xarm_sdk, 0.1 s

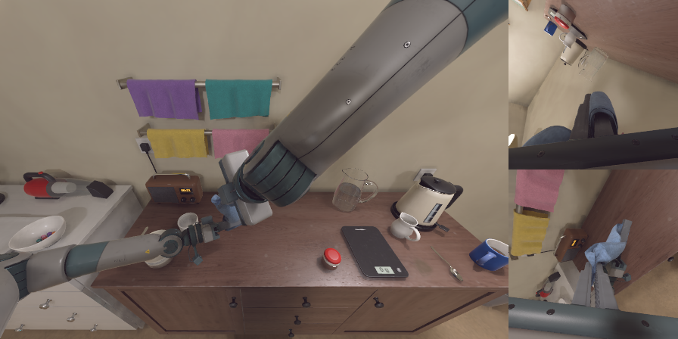R 460 77 491, 56 41 -72, -62 -37 -69, 7. L 560 31 287, 44 -90 -8, 64 37 -67, 5. Base. Head 0 35. Camera 143 2 802, 82 0 -58, 0 -100 0
right.set_servo_cartesian([459.8, 77.0, 491.2, -136.5, 2.6, -56.6])
right.set_gripper_position(47)
left.set_servo_cartesian([559.7, 31.4, 286.5, -96.9, 47.5, -159.1])
left.set_gripper_position(30)
base.move(0.0, 0.0, 0.0)
head.move(0.0, 34.9)

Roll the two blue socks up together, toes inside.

right.set_servo_cartesian([449.8, 71.3, 478.6, -138.0, 2.3, -56.7])
right.set_gripper_position(39)
left.set_servo_cartesian([559.3, 30.8, 286.4, -95.4, 31.6, -156.7])
left.set_gripper_position(31)
base.move(-0.1, 0.1, 0.0)
head.move(-0.1, 34.9)
